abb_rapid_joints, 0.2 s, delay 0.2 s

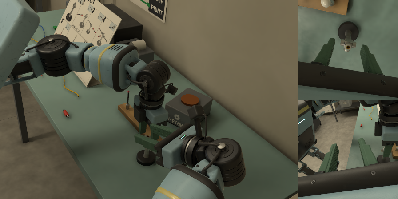R joints 123 29 -72 58 -25 95 -75, 564 -102 247, -45 85 -27, 88 47 0, 42. L joints 134 6 -95 55 -79 94 -120, 629 50 96, 1 1 -100, 19 -98 -1, 54. Torso joints 331. Base. Camera 326 -667 779, 31 75 -58, 94 -33 8
T_ROB_R: MoveAbsJ [122.8,29.1,-71.8,57.9,-24.8,94.9,-74.9], vmax, fine, tool0;
T_ROB_R: g_MoveTo 42.5;
T_ROB_L: MoveAbsJ [133.8,6.4,-94.6,55.4,-79.3,94.0,-119.9], vmax, fine, tool0;
T_ROB_L: g_MoveTo 53.5;
Set_torso [330.7];
Set_base [0.0,0.0,0.0];

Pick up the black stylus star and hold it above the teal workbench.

T_ROB_L: MoveAbsJ [133.1,6.6,-94.8,56.0,-79.7,93.2,-119.6], vmax, fine, tool0;
Set_base [0.1,0.0,0.0];
